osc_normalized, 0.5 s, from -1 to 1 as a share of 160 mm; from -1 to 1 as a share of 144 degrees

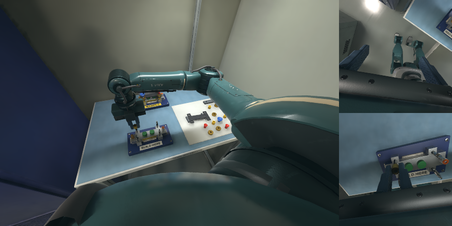R 431 -95 90, 0 0 -100, -29 -96 0, 16. L 300 217 336, 0 0 -100, 0 -100 0, 110. Base. Head -34 46. Camera 96 -46 476, 58 -40 -71, -57 -82 0

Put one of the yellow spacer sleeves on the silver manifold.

[-0.004, 0.006, -0.034, 0.000, 0.000, 0.000, 0.99, 0.000, 0.000, 0.000, 0.000, 0.000, 0.000, -1.00, 0.000, 0.000, 0.000, 0.000, 0.000]
